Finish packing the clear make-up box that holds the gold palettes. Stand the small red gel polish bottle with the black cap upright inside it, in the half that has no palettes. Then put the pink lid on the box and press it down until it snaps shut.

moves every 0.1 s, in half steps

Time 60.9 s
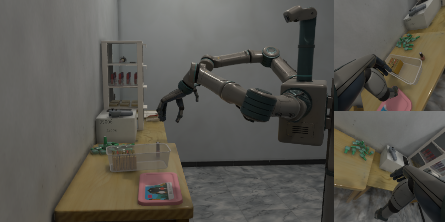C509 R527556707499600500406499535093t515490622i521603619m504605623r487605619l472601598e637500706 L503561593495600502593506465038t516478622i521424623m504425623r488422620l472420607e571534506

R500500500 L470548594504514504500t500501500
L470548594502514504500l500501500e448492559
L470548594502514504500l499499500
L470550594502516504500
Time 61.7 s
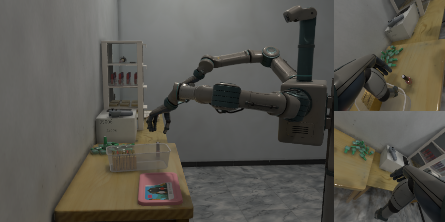C509 R527556707499600500406499534093t515490622i521603619m504605623r487605619l472601598e637500706 L490582633493600505583509445044t515482622i521423623m504423623r488422620l473421607e551531535

L483526549504508504500e483518541
L490512527
L495504510
hold
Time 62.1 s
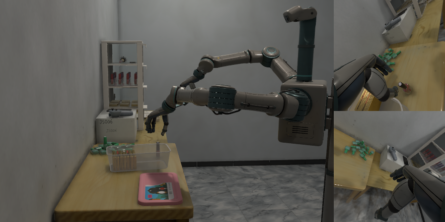C509 R527556707499600500406499534093t515490622i521603619m504605623r487605619l472601598e637500706 L489585638491599506581511443044t515482622i521423623m504423623r488422620l473421607e549534541

L500500498500500500500
L500500500
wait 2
Lt500499500i500502500m500501500r500502500l500501500
L500510500t500495500i500506500m500505500r500506500l500505501
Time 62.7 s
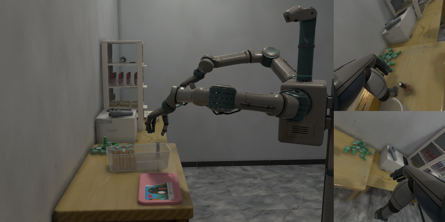C509 R527556707499600500406499534093t515490622i521603619m504605623r487605619l472601598e637500706 L489585638491599506581511443042t515481622i521424623m504424623r488423620l473422607e549534541

L502522502i500507500
L504538504t500496500i500507500m500505500r500506500l500505501
L504548504t500496500i500507500m500505500r500506500l500505500
L504552502i500507500m500505500r500506500
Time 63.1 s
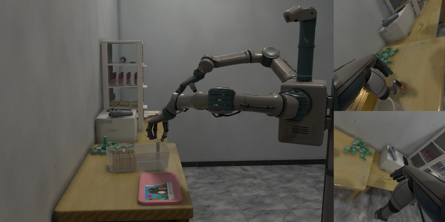C509 R527556707499600500406499534093t515490622i521603619m504605623r487605619l472601598e637500706 L489592639491599506581510443031t515476622i521432623m504429623r488430620l473428608e548536541

L502548500t500496500i500507499m500505500r500507500l500503500
L500540500t500496500i500506499m500505500r500507500l500505500
L500528500t500496500i500504499m500505500r500507500l500506500e498520502
L500514500t500496500m500505500r500507499e500512498
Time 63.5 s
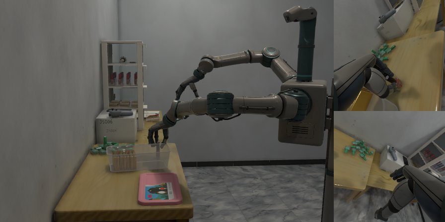C509 R527556707499600500406499534093t515490622i521603619m504605623r487605619l472601598e637500706 L489601639491599506581510443019t515472622i521440622m504436623r488439620l473434608e548539542

Lt500495500m500505500r500507499l500505500
Lt500495500m500505500r500506500l500505500
Lt500495500i500499500m500505500r500505500
Lt499495500i500495501m500505500l500505500
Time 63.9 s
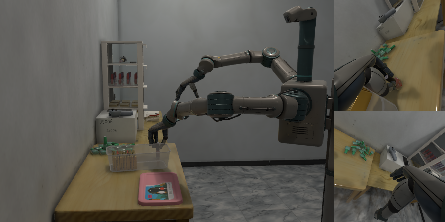C509 R527556707499600500406499534093t515490622i521603619m504605623r487605619l472601598e637500706 L489601639491599506581511443011t516467622i521440622m504441624r488447619l473440608e548540542

Lt500496499i500497501m500501499r500497500l500502500
Lt501489496i499502500m500503498
L500502500t501483493i499508498m500505497
Lm500507497
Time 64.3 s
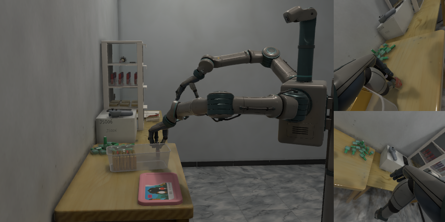C509 R527556707499600500406499534093t515490622i521603619m504605623r487605619l472601598e637500706 L489601639491599506581511443009t516463621i521439622m504441623r488444619l473441608e548540542

Lt500485494i500509498m501510496r500502500l500503500
Lt499491497i500506499m501509497
hold
hold
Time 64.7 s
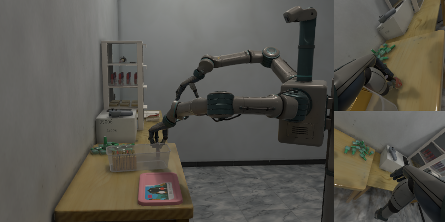C509 R527556707499600500406499534093t515490622i521603619m504605623r487605619l472601598e637500706 L489601639491599506581511443008t516464622i521440622m504442623r488446620l473444607e548540542

Lt499489496i500504499m501507497
hold
hold
L500484500
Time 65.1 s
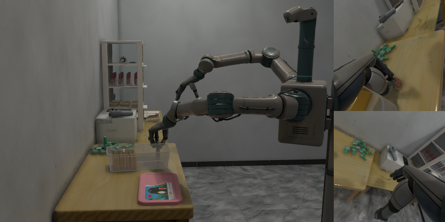C509 R527556707499600500406499534093t515490622i521603619m504605623r487605619l472601598e637500706 L489601639491599506581510443008t516464622i521440622m504442624r488446619l473444607e548540542

L500464500500498500500
L500436500500496500500
L500414500500494500500
L499400492500492500500t499488495e507466492
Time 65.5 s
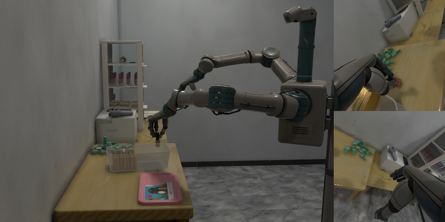C509 R527556707499600500406499534093t515490622i521603619m504605623r487605619l472601598e637500706 L489586638491599506583511446008t516464622i521440622m504442624r488446619l473444607e549534541

L496406476498488500500t498489496e509472485
L490440441498482500500
L484478409500480500500t499488495i499505499m500508496
L482498399500480500500i499504499
